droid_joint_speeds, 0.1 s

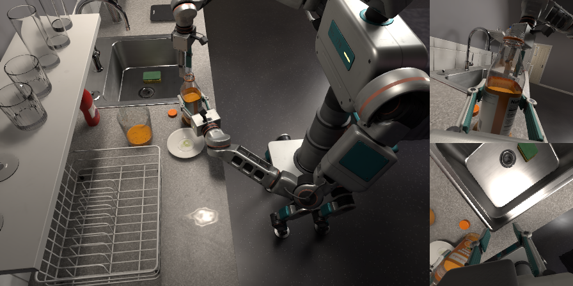R joints 104 28 -105 76 -108 99 -140, 647 -208 130, 5 1 -100, -40 -91 -3, 60. L joints 33 17 -37 87 -88 44 -77, 635 -47 119, 34 -94 0, -94 -34 0, 70. Torso joints 336. Camera 620 825 960, -6 -60 -80, -100 9 0

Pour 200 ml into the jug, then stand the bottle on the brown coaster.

[0.00, 0.00, 0.00, -0.01, 0.00, 0.00, -0.01, 0.58, 0.00, 0.00, 0.00, -0.01, 0.00, 0.00, 0.00, 0.25, 0.000]
